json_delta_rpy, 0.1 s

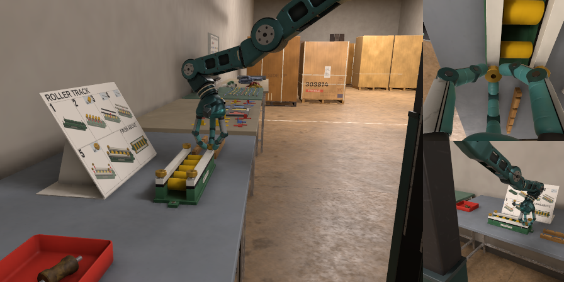R 504 -183 78, 2 -2 -100, 82 -57 3, 21, tips 0 -19 151, 16 9 151, -17 10 152. Base. Camera 442 895 349, 5 -97 -23, -100 -5 0

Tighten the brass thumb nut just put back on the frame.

{"arm": {"rotation": {"roll": 0.4, "pitch": 0.3, "yaw": -11.8}, "grip": 0.04}}
